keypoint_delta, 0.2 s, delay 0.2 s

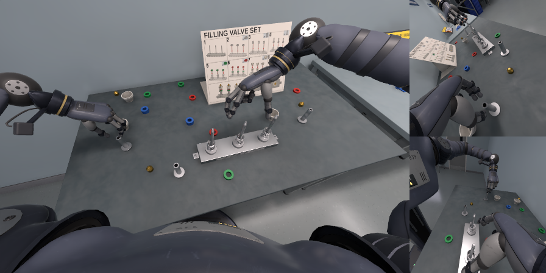R 131 314 288, -3 89 -45, -100 -1 6, 96, tips 15 -12 123, 23 103 125, 6 106 125, -10 40 66, -21 39 59. L -318 401 281, 0 100 0, -96 0 -29, 28, tips 15 -25 125, 24 -68 125, 6 -69 125, -10 -40 66, -22 -39 60. Base. Camera 502, 0 83 55, 100 0 0

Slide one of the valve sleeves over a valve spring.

R507491500489501502509502508t500513501i500493500m500491500r500500500l500500499 L500514500505499502497499499t500500500i500500500m500500500r500500500l500500500 B500500500
